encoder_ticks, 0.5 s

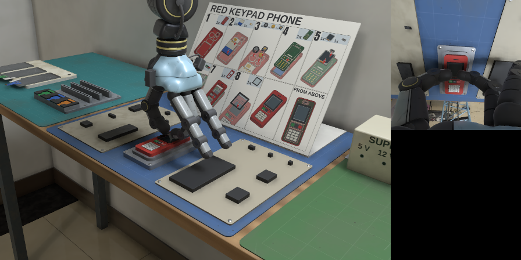R joints -3 50 -28 103 36 36 61, 688 -217 34, -1 0 -100, -31 -95 0, 9, tips 0 -20 158, 30 123 158, 0 12 160, -30 125 157. Torso joints 584. Camera -11 -569 398, 84 36 -41, 40 -92 3
2013,2622,1729,3222,2463,2456,2748,9,0,-20,158,30,123,158,0,12,160,-30,125,157,584

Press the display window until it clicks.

2020,2637,1739,3217,2470,2445,2743,0,0,-11,158,30,125,157,0,7,160,-30,124,157,584
